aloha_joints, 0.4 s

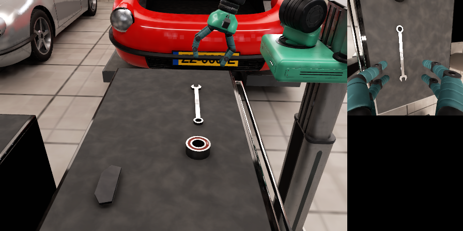R joints -25 10 144 1 7 25, 380 149 1118, 30 14 -94, 95 -3 30, 75, tips 18 -46 147, 18 45 147, -18 45 146, -18 -45 147. Torso joints 941. Camera 458 1087 1483, 3 -84 -54, -100 -4 1
[-0.435, 0.171, 2.508, 0.013, 0.125, 0.428, 0.60, 0.018, -0.046, 0.147, 0.018, 0.045, 0.147, -0.018, 0.045, 0.146, -0.018, -0.045, 0.147, 0.941]

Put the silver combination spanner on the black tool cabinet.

done
